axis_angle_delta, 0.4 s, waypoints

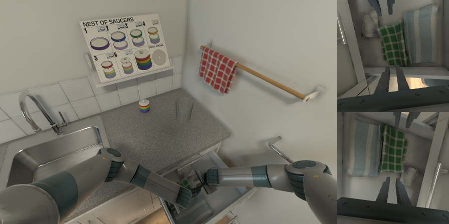R 553 -90 734, 27 21 -94, 73 59 34, 20. L 441 52 736, 27 21 -94, -73 -59 -34, 20. Base. Head 10 42. Camera 139 14 1672, 73 13 -67, 17 -99 0

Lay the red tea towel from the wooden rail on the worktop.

right position: 0.5 0.3 12.8; rotation: 0.53 -0.71 -0.46 14.1
left position: 1.6 3.1 13.4; rotation: 0.51 -0.72 -0.47 15.2
base: 0.0 0.0 0.0
head: -0.1 0.0
